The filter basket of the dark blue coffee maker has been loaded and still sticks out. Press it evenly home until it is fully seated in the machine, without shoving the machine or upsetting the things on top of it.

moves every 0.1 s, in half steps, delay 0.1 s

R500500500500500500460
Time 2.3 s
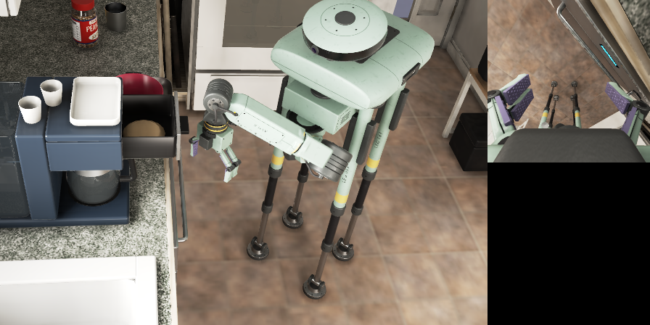C544 R513806565500600500422500562120e592788559

R500496498499502504460
R501490496496504507460
R502480492491506514460
R501470488486510526460
R502458484482514535460
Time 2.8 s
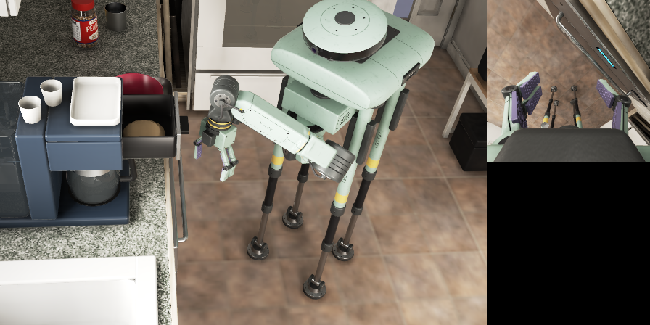C544 R513804564494600497423498564096e595788559

R502450482478518540460
R503444480476520544460
R503440478473520547460
R501436478472520549460
R503436478472522549460
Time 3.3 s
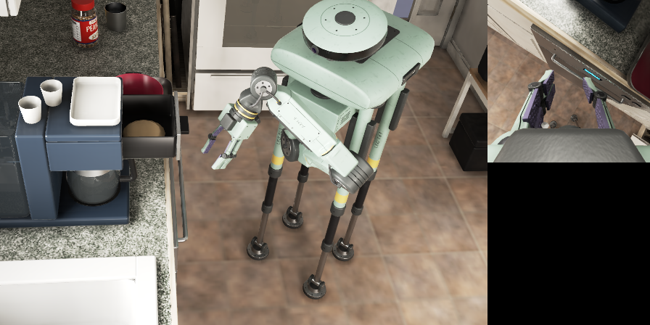C544 R514790559455587481439486578050e608796557

R503438478472522549460
R503438478474522550467
R503436478474522550500
R503436478472522549500
R503440480473520547500
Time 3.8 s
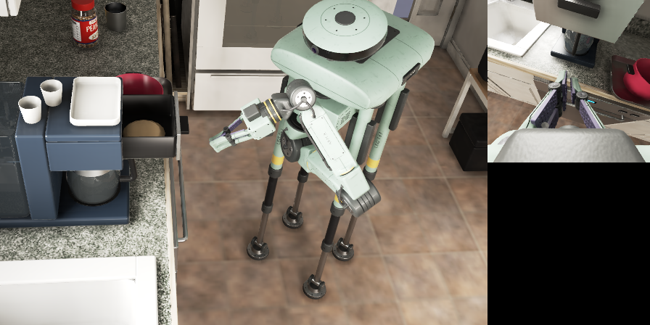C544 R515772553418551476464485592005e617813552

R503440480475520548500
R504446482478518542500
R503454486481516537500
R500466490485512527500
R499478494490508518500
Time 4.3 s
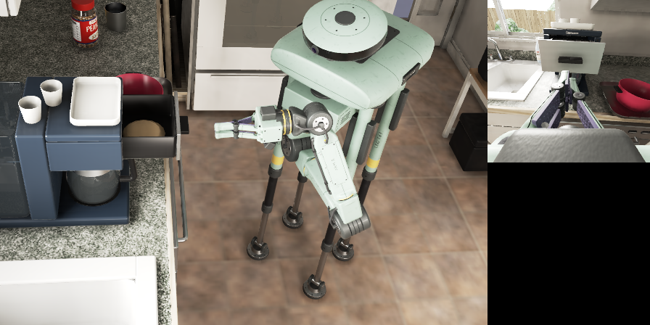C544 R516756548401507485485497599000e614832547

R501488496493506511500
hold
R498500500
R498500502
hold
hold
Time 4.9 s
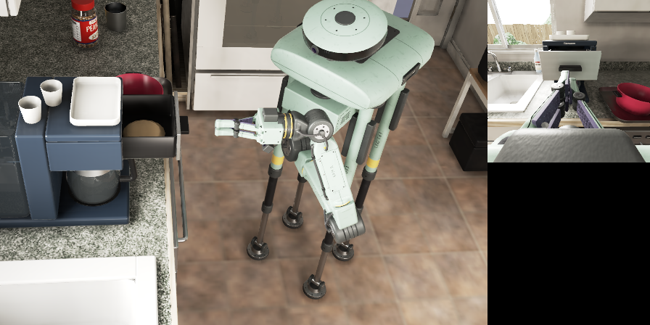C544 R516754547401500489489500599000e612837546

R480500499
R461500499
R451500499
R449498497
R449498497
